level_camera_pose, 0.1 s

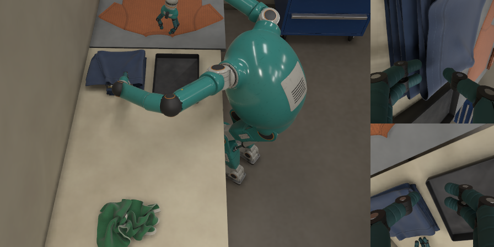R -98 1454 1650, -17 99 0, 92 16 -35, 35, tips 0 -27 145, 12 26 147, -12 25 146. L -295 1574 1381, 1 67 74, 0 -74 67, 30, tips 0 24 145, 12 -23 146, -12 -23 146. Base. Camera 1651, 0 81 58, 100 0 0
R476863662483599500592516465035t500500500i500500500m500500500 L426894595501567574500426567030t500500500i500500500m500500500 B500500500

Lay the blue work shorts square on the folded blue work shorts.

Rt500499500i500501500m500500501 L430894595501567574500426567030
